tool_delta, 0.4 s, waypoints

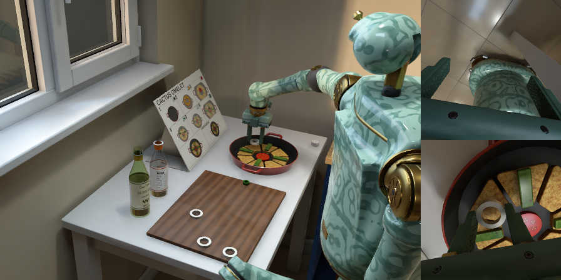R 219 849 1650, 1 100 0, 92 -1 -39, 39. L 93 953 764, 0 100 0, 4 0 100, 110. Base. Camera 1662, 2 46 89, 100 -4 0

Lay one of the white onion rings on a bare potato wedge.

R499500511501501500499 L500500500 B500500500
